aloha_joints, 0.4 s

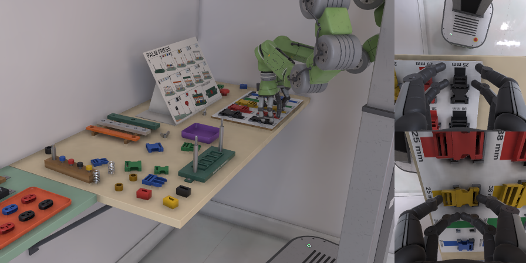R joints -8 -43 77 63 38 -120 37, 400 -167 28, 2 -5 -100, 98 19 1, 61, tips 18 -39 146, 18 38 146, -18 7 141, -18 -7 141. L joints -33 -37 74 63 57 -135 5, 323 4 37, -15 -3 -99, -17 98 0, 54, tips 18 35 146, 18 -35 147, -18 -30 145, -18 31 145. Torso joints 731. Base. Camera -516 1560 657, 57 -74 -37, -78 -62 4
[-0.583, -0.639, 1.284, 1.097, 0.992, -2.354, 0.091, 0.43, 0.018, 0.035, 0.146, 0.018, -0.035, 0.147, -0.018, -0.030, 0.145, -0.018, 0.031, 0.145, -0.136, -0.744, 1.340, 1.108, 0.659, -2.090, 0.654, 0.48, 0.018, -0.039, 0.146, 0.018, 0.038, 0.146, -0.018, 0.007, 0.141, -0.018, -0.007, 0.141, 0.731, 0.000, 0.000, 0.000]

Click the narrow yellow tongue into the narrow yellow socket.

[-0.565, -0.709, 1.372, 1.135, 1.003, -2.374, 0.339, 0.60, 0.018, 0.048, 0.146, 0.018, -0.048, 0.147, -0.018, -0.049, 0.146, -0.018, 0.048, 0.146, -0.139, -0.743, 1.348, 1.099, 0.665, -2.105, 0.665, 0.56, 0.018, -0.045, 0.146, 0.018, 0.045, 0.146, -0.018, 0.018, 0.142, -0.018, -0.018, 0.142, 0.730, 0.000, 0.000, 0.000]
